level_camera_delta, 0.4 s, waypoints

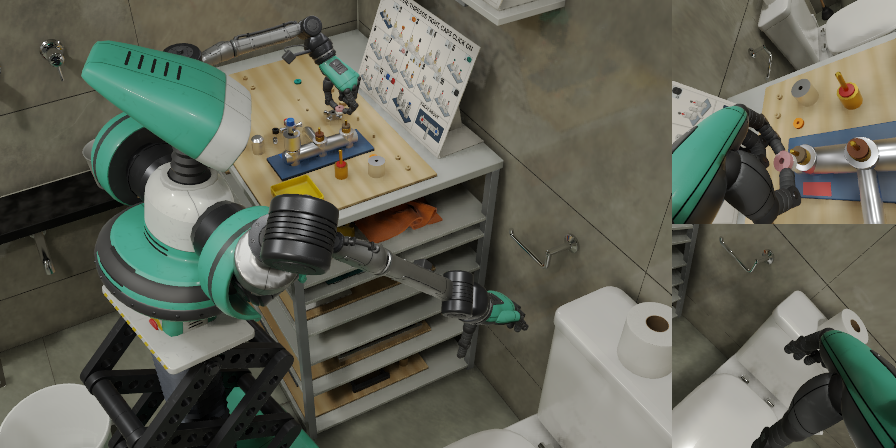R 233 1112 929, 0 100 0, 78 0 63, 96, tips 15 -12 123, 21 106 124, 4 106 125, -13 107 122, -28 104 102. L -25 1099 1654, 0 100 0, -79 0 61, 7, tips 18 -31 107, 18 -61 109, 6 -44 64, -9 -41 58, -21 -41 52. Base. Camera 2045, -2 67 75, 100 4 0

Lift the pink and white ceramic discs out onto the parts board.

R500500500500500500500 L451534552500500500493t501489494i502512494m500499498r499499499l500500500 B500500500
